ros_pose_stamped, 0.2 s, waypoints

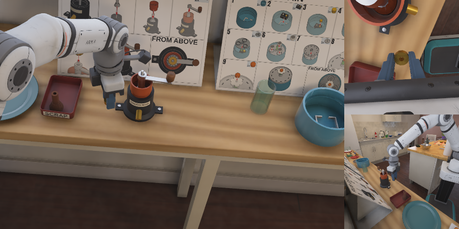R 489 -452 89, 0 0 -100, -100 -1 0, 25. Camera -305 -253 1055, 57 -28 -78, -31 -94 11
pose: {position: {x: 0.4895, y: -0.4518, z: 0.0891}, orientation: {x: 0.712, y: -0.702, z: 0.001, w: 0.000}}
gripper: {position: 0.0250}

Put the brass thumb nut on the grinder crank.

pose: {position: {x: 0.4929, y: -0.4685, z: 0.1288}, orientation: {x: 0.773, y: -0.634, z: 0.001, w: 0.000}}
gripper: {position: 0.0003}
